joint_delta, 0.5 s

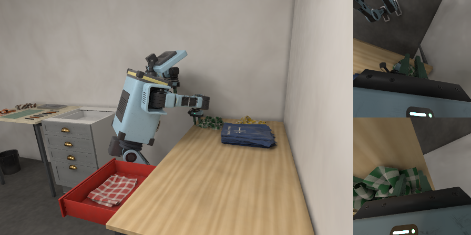R joints 101 -1 -96 75 75 -76 44, 496 83 841, 11 7 -99, -56 83 0, 33. L joints 138 56 -94 129 111 -94 39, 361 224 1085, 1 0 -100, 56 83 0, 15. Torso joints 439. Base. Camera -365 -1518 1448, 37 88 -29, 92 -40 -5

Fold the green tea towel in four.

R501500499500498498501500 B500500500
